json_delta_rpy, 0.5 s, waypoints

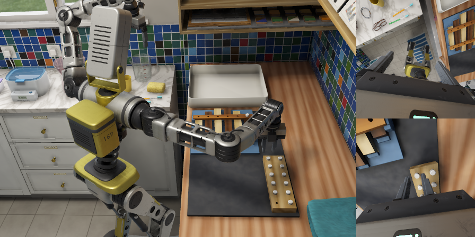R 371 -540 86, 0 0 -100, 57 -82 0, 28. L 322 111 427, 0 0 -100, 0 -100 0, 110. Base. Camera -726 -1005 1132, 61 52 -60, 62 -78 -6

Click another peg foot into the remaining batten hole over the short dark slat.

{"right": {"position": {"x": -6.7, "y": -7.6, "z": -13.6}, "rotation": {"roll": -0.1, "pitch": 0.1, "yaw": 0.0}}, "left": {"position": {"x": 0.4, "y": 0.2, "z": -0.2}}}
